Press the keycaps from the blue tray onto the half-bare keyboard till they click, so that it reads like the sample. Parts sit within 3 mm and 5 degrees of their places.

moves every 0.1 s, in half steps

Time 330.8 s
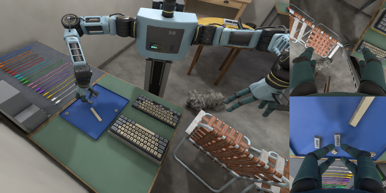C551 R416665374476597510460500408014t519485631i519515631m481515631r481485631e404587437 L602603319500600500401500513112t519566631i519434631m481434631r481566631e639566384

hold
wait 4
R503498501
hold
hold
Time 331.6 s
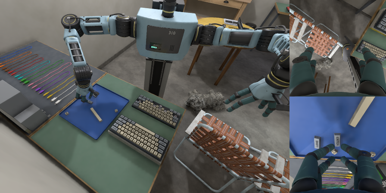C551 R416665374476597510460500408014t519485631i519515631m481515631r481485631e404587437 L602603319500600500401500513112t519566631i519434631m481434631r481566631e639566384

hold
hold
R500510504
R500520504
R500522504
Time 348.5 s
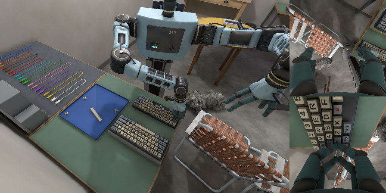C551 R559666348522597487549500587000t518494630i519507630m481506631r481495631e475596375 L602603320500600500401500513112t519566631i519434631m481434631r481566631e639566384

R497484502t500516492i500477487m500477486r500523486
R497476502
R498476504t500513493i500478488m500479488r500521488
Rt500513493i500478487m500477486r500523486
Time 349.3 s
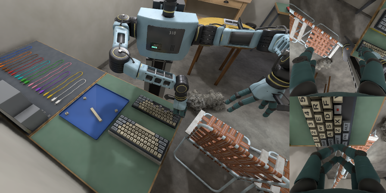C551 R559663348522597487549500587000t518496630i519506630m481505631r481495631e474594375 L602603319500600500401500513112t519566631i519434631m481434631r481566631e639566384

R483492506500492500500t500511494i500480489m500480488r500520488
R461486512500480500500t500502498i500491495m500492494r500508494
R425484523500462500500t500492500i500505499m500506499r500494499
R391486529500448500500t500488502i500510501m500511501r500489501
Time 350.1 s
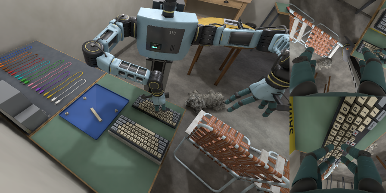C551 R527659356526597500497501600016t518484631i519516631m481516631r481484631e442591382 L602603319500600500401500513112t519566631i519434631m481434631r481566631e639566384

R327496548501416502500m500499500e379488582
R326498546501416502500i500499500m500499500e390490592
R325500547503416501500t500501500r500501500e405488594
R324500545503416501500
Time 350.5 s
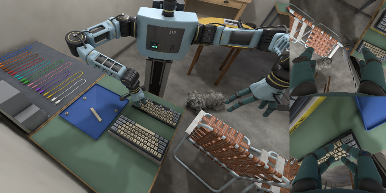C551 R496659364523597512449501586014t518485631i519515631m481515631r481484631e421589398 L602603319500600500401500513112t519566631i519434631m481434631r481566631e639565384

R322502546501416502500
R322500544501416502500
R320502543502416503500
R320504543502416503500
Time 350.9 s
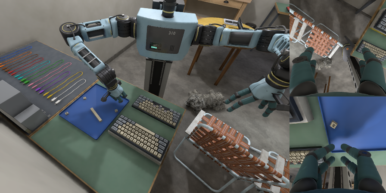C551 R465659371514597521413501550013t518485631i519515631m481515631r481485631e409588417 L602603319500600500401500513112t519566631i519434631m481434631r481566631e639566384

R319506541502416503500
R319508539502416503500
R318510537501416502500
R324510535501418502500
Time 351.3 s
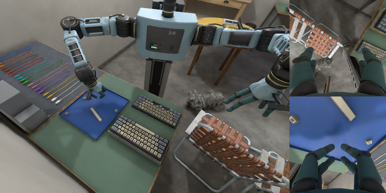C551 R433660378502597525400501501013t518485631i519515631m481515631r481485631e405588433 L602603319500600500401500513112t519566631i519434631m481434631r481566631e639566384

R352512530502432503500
R388512524500448504500
R430510515500466504500
R461508510499480503500
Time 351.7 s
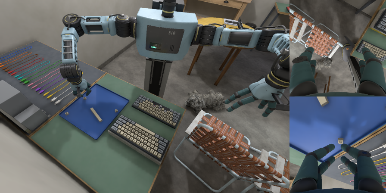C551 R411662382492597524406501467013t518485631i519515631m481515631r481485631e404588442 L602603319500600500401500513112t519566631i519434631m481434631r481566631e639566384

R484510508
R494512509
R498512508
R499510506
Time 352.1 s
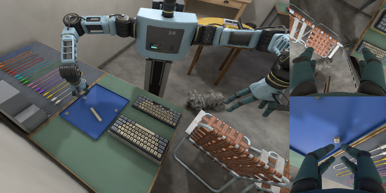C551 R408664383491597524407500463013t518485631i519515631m481515631r481485631e404588443 L602603319500600500401500513112t519566631i519434631m481434631r481566631e639566384

R500506504
hold
hold
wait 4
R503498501
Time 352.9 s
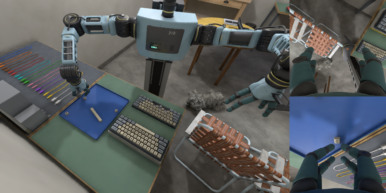C551 R408665384491597524407500463013t518485631i519515631m481515631r481485631e404588443 L602603319500600500401500513112t519566631i519434631m481434631r481566631e639566384

hold
hold
hold
R500510504
R501520506
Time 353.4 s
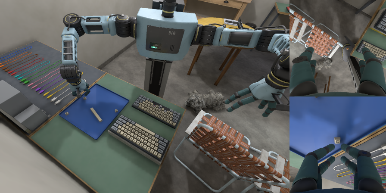C551 R409666384491597524407500463013t518485631i519515631m481515631r481485631e404588443 L602603319500600500401500513112t519566631i519434631m481434631r481566631e639566384

R501522506
R502516503t500504500i500495500m500495500r500505500
R502510503
Rt500504500i500495500m500495500r500505500
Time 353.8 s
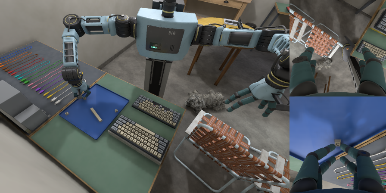C551 R409669384491597524407500463008t518488631i519512631m481512631r481488631e404589442 L602603319500600500401500513112t519566631i519434631m481434631r481566631e639566384

Rt500504500i500495500m500495500r500505500
R501500502t500504500i500495500m500495500r500505500
Rt500505500i500499500m500495500r500505500
Rt500505500i500501500m500496500r500504500
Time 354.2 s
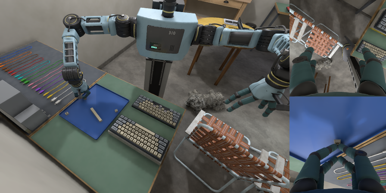C551 R409669384491597524407500463000t518493631i519508631m481507631r481493631e404589442 L602603319500600500401500513112t519566631i519434631m481434631r481566631e639566384

Rt500504498i500491496m500492496r500508496
Rt500510495i500480491m500482491r500518491
R499498503t500514491i500473485m500476485r500525485
R504492502t500515492i500474486r500524486
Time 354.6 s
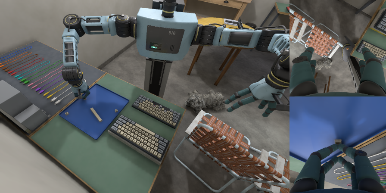C551 R409669384491597524407500463000t518494631i519507631m481506631r481495631e404589442 L602603319500600500401500513112t519566631i519434631m481434631r481566631e639566384

R516480499502504499500m500477486r500523486
R537470496500508500500t500510495i500481490m500484491r500516491
R575468489500516500500t500506497i500487494m500489495r500511495
R611474486500522500500e502496457
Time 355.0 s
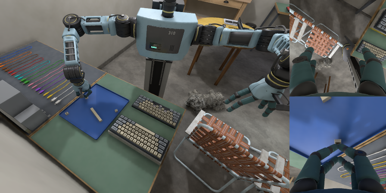C551 R415665383492597524405500468000t518494630i519507632m481506631r481495631e404588441 L602603319500600500401500513112t519566631i519434631m481434631r481566631e639566384

R642478478500526500500t500508496i500484492m500487493r500513493e505494431
R660480477502530499500t500510496i500482491m500484492r500516492
R668482476502532499500t500512494i500480489m500482490r500518490
R673484476502534499500t500513494i500478488m500480489r500520489
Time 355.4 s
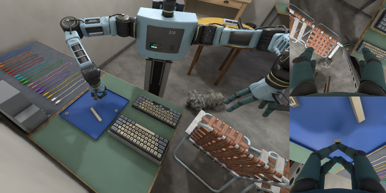C551 R442662379495597526401499484000t518494631i519507631m481506631r481495631e406588428 L602603319500600500401500513112t519566631i519434631m481434631r481566631e639566384

R675486475499534498500t500515492i500476486m500478487r500522487
R676488476499534498500i500475485m500477486r500523486e555504379
R675488475499534498500e568500378
R675490475501534497500
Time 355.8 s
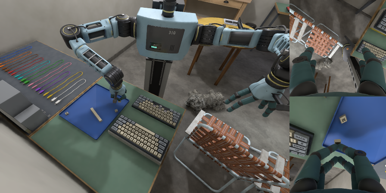C551 R472659374500597526400499505000t518494631i519507631m481505631r481495631e415588407 L602603319500600500401500513112t519566631i519434631m481434631r481566631e639566384

R675492475501534497500
R676494474499534498500
R675494472498534497500
R676496474498534497500
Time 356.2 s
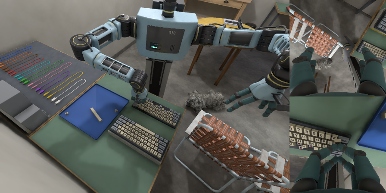C551 R503658369505596526403498525000t518494631i519507631m481505631r481495631e433590388 L602603319500600500401500513112t519566631i519434631m481434631r481566631e639566384

R675498475498534497500
R670500475498534497500
R643504477498528497500
R607506483498522497500
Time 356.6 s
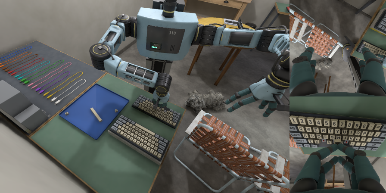C551 R533658364510596524410499543000t518494631i519507631m481505631r481495631e456593377 L602603319500600500401500513112t519566631i519434631m481434631r481566631e639566384

R565508491498514497500
R533508496
R513510499497504499500
R504512500t500511495i500481490m500483491r500516491
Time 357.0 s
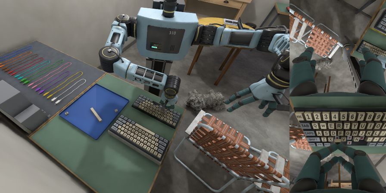C551 R542660363512596523413500549000t518494631i519507631m481505631r481495631e464595376 L602603319500600500401500513112t519566631i519434631m481434631r481566631e639566384

R500512500t500507497i500487494m500489495r500511495
R498510501
hold
hold
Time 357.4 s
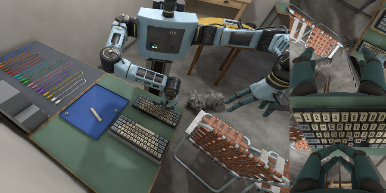C551 R542662362512597523413500549000t518494631i519507631m481506631r481495631e464596376 L602603319500600500401500513112t519566631i519434631m481434631r481566631e639566384

hold
hold
hold
R497500502
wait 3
R498504504500502500500
R500510504500504500500
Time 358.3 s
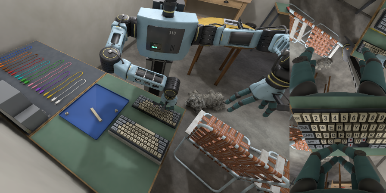C551 R542662362512597522413500549000t518494631i519507631m481506631r481495631e464596376 L602603319500600500401500513112t519566631i519434631m481434631r481566631e639566384

R500514504
R499514503
R499516503
R499518503
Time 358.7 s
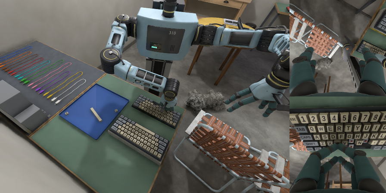C551 R542665363513597522414500551000t518493631i519507631m481506631r481495631e464597376 L602603319500600500401500513112t519566631i519434631m481434631r481566631e639566384

R499518503
R498520504t500508497i500486494m500488494r500512494
R499522503t500510495i500484492m500485492r500515492
R498520501502500499500t501511495i500482491m500483491r500517491
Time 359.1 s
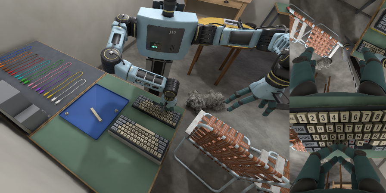C551 R542666363513597521414500551000t518493631i519506631m481506631r481495631e465598376 L602602320500600500401500513112t519566631i519434631m481434631r481566631e639566384

R497508499t501513493i500480489m500481489r500519489e502498499
R497494499t501515493i500478488m500479488r500521488
R497484499t501516492i500475486m500477486r500523486
R496476500
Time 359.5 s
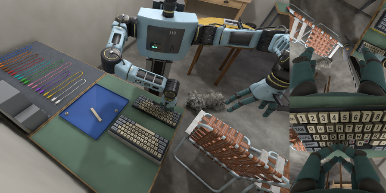C551 R542665363513597522414500551000t518494631i519507631m481505631r481495631e464596376 L602603319500600501401500513112t519566631i519434631m481434631r481566631e639566384

R497478502
hold
hold
R499498503
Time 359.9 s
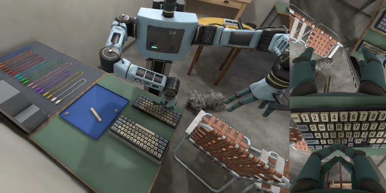C551 R542663363513597522414500551000t519495630i519506631m481505631r481495631e464595376 L602603320500600500401500513112t519566631i519434631m481434631r481566631e639566384

hold
R495498503t500513493i500477486
R482494504500496500500t500508496i500484491m500484491r500516491
R459488506500490500500t500497499i500498497m500499497r500501497
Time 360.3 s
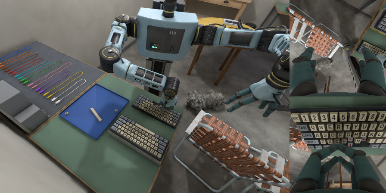C551 R542663363513597523414500551000t519495630i519506631m481505631r481495631e463595376 L602603319500600500401500513112t519566631i519434631m481434631r481566631e639566384

R422486506500480500500t500490501i500509500m500509500r500490500
R385486508500470500500t500490501i500511500m500510500r500489500
R353488509500464500500i500509501m500509501r500491501
R334490508500458500500m500505501
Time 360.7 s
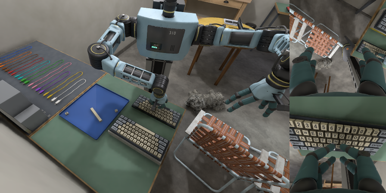C551 R524660364510597524407501536013t519485631i519514631m481514630r481486631e448593379 L602603319500600500401500513112t519566631i519434631m481434631r481566631e639566384

R325492507501456502500r500499500
R322494504501454502500
R321496502501454502500
R320496498501456502500t500501500i500499500m500499500
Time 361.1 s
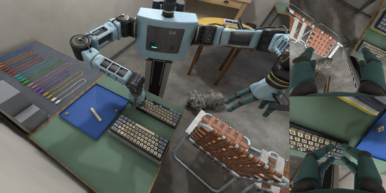C551 R492659364503597525401501510015t519484631i519515631m481516631r481485631e428590392 L602603319500600500401500513112t519566631i519434631m481434631r481566631e639566384

R321498495501456502500e427482576
R322500492501454502500
R320500491501454502500
R321500488501454502500
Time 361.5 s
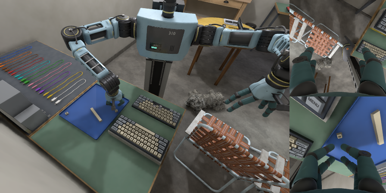C551 R461659363497597525401501483013t519485631i519515631m481515631r481485631e415588406 L602603319500600500401500513112t519566631i519434631m481434631r481566631e639566384

R321502484499456503500
R321504481499456503500
R322506478499454503500e483492537
R323506475499454503500
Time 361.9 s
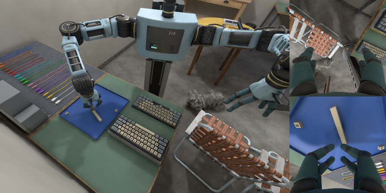C551 R429660359491597523410502457013t519485631i519514631m481515631r481485631e410587416 L602603319500600500401500513112t519566631i519434631m481434631r481566631e639566384

R323508473499454503500
R328510472499456503500
R356510476498462504500
R391510480499472506500
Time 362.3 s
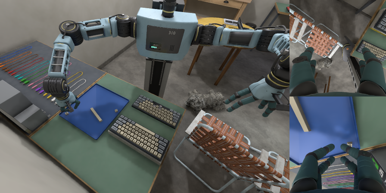C551 R400662354485597520424502435013t519485631i519514631m481515631r481485631e409588417 L602603319500600500401500513112t519566631i519434631m481434631r481566631e639566384

R433508487499482506500
R465508493499490503500
R484510501
R491512505
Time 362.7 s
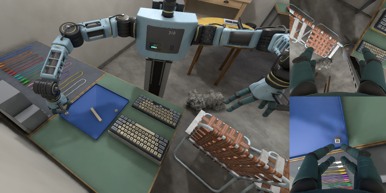C551 R391663352482597519429501429013t519485631i519514631m481515631r481485631e410589415 L602603319500600500401500513112t519566631i519434631m481434631r481566631e639566384

R494512506
R496508505
R498504504
hold
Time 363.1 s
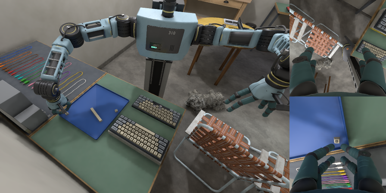C551 R390665353482597518429500429013t519485631i519514631m481515631r481485631e410589415 L602603319500600500401500513112t519566631i519434631m481434631r481566631e639566384

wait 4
R504498502
hold
R504498502
hold
hold
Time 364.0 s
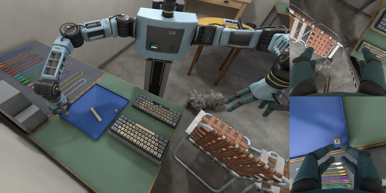C551 R390665353482597518429500429013t519485631i519514631m481515631r481485631e410589415 L602603319500600500401500513112t519566631i519434631m481434631r481566631e639566384

R500508504500498500500
R501518506500496500500
R501520506
R502516503t500505500i500496500m500495500r500504500
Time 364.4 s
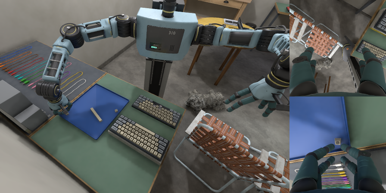C551 R390668353482597518430500428013t519485631i519514631m481515631r481485631e410590415 L602603319500600500401500513112t519566631i519434631m481434631r481566631e639566384

R501510502
Rt500505500i500496500m500495500r500504500
Rt500505500i500496500m500495500r500504500
Rt500505500i500496500m500495500r500504500
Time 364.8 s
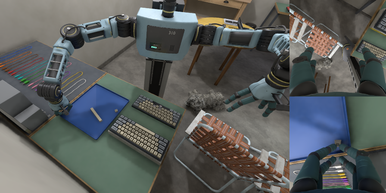C551 R390669353482597518431500428003t519491631i519510631m481510631r481489631e410590415 L602603319500600500401500513112t519566631i519434631m481434631r481566631e639566384

Rt500505500i500495500m500495500r500504500
Ri500495500m500496500r500504500
Rr500504500
Rt500503498i500495498m500495498r500504498
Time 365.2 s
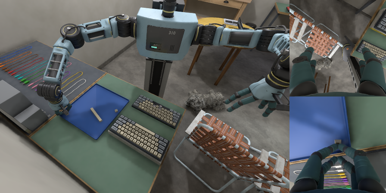C551 R390669353482597518431500428000t519494632i519508632m481506632r481492631e410590415 L602603319500600500401500513112t519566631i519434631m481434631r481566631e639566384

R499498503t500509495i500487493m500487493r500512494
R502492503t500515492i500479488m500479488r500520489
R517480504500504500500
R537470507500510500500t500509496i500486493m500488494r500512494
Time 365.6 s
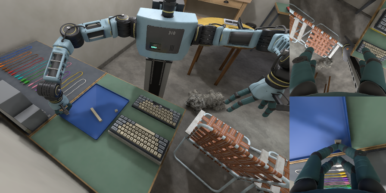C551 R392667354482597518430500429000t519494631i519508631m481504631r481494630e410590416 L602603319500600500401500513112t519566631i519434631m481434631r481566631e639566384

R573470511500520500500t500508496i500489494m500490495r500509495
R605474515500528500500t500509496i500487494m500489494r500510495
R637478517500536500500t500510495i500485492m500487493r500513493e501490494
R656480517500542500500t500512494i500482491m500484491r500515492e505488485
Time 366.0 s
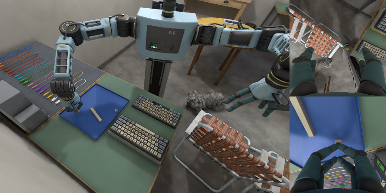C551 R411663356485597521418499442000t519495631i519508631m481504631r481493630e409588418 L602603319500600500401500513112t519566631i519434631m481434631r481566631e639566384

R664484519502544499500t500513494i500480490m500482490r500518491
R668486521502546499500t500515492i500478487m500480488r500520489
R668486521502546499500t500516492i500476486m500478487r500522488
R670488520501546497500
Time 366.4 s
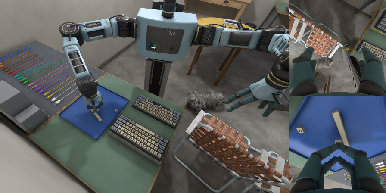C551 R440660359490597524406499467000t519495631i519508631m481504630r481494630e411587413 L602603319500600500401500513112t519566631i519434631m481434631r481566631e639566384

R670490520501544497500r500521488
R670492520501544497500
R670492520501546497500e548506433
R670492520501546497500e560502426
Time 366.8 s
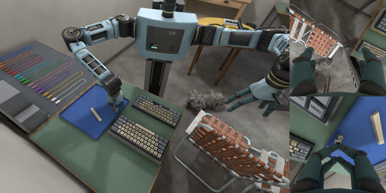C551 R470659362497597526400499493000t519495631i519508631m481504630r481494630e418588402 L602603319500600500401500513112t519566631i519434631m481434631r481566631e639566384

R670492517501546497500
R670494517501546497500
R670496517501546497500
R670498517501544497500
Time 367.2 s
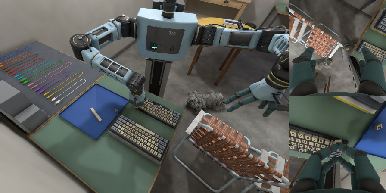C551 R496658364503597526402499517000t519495631i519508631m481504630r481494630e430590389 L602603319500600500401500513112t519566631i519434631m481434631r481566631e639566384

R670500517499544498500
R666502518499544498500
R639504516499538498500
R606506512500530496500
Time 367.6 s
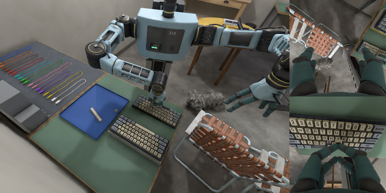C551 R527659367510597524410498544000t519495631i519508631m481504630r481494630e449592379 L602603319500600500401500513112t519566631i519434631m481434631r481566631e639566384

R565506507500518496500
R534508505498510497500
R513510502499504498500t500514493i500479488m500481489r500518490
R504512502t500509496i500486493m500488494r500511495
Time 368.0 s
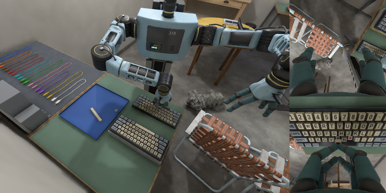C551 R534660367512597523413500549000t519495631i519508631m481504630r481494630e455594377 L602603319500600500401500513112t519566631i519434631m481434631r481566631e639566384

R499512503t500507496i500488494m500490495r500509496
R499510503
Rm500490495
Rt500508497
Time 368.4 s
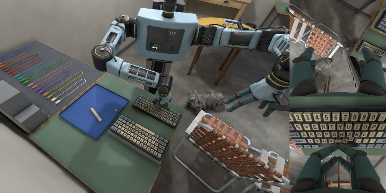C551 R534662367512597523413500549000t519494631i519508631m481504631r481493631e455595377 L602603319500600500401500513112t519566631i519434631m481434631r481566631e639566384

hold
hold
hold
R497500502
hold
